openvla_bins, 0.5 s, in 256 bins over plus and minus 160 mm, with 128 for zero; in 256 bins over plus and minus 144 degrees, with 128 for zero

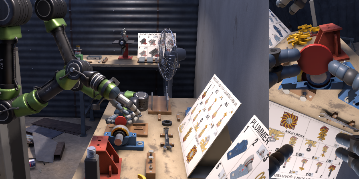R -10 76 1074, 69 63 36, -43 -3 90, 60, tips 0 -39 146, 12 39 147, -12 38 147. L -55 132 1219, -7 27 -96, -97 22 13, 34, tips 0 26 129, 12 -26 132, -12 -25 132. Base. Camera 1350, 0 -96 -27

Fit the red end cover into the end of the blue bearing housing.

128 128 128 128 128 128 123 128 128 128 128 128 128 128 128 128 128 144 130 128 128 128 40 128 128 128 128 128 128 128 128 128 128 128 128
